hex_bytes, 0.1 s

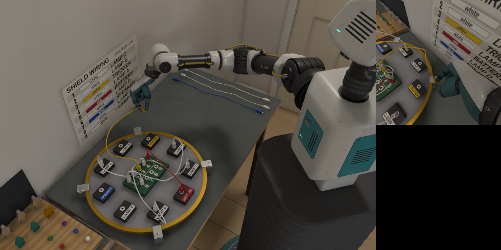R -174 970 1018, 16 90 -40, -97 22 11, 0, tips 16 38 124, 16 58 125, 6 45 62, -10 43 56, -22 42 51. Base. Camera 1142, 0 72 69, 100 0 0

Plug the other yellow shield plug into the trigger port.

84D7FE8237FE8C3783FFF800800800800800800800800800800800800800800800800800800
